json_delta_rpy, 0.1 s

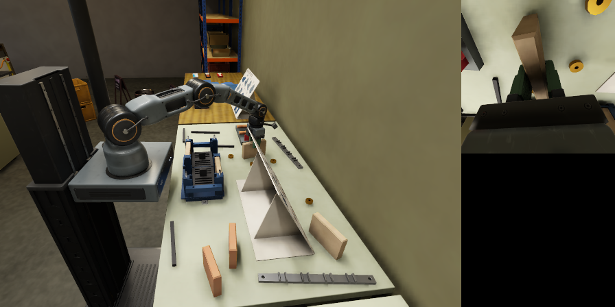R 562 365 76, 0 0 -100, 38 -92 -1, 25. Base. Camera 407 -754 682, 2 86 -51, 100 -2 2

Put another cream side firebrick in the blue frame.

{"arm": {"position": {"x": -0.4, "y": -0.2, "z": -0.4}, "grip": 0.00}}
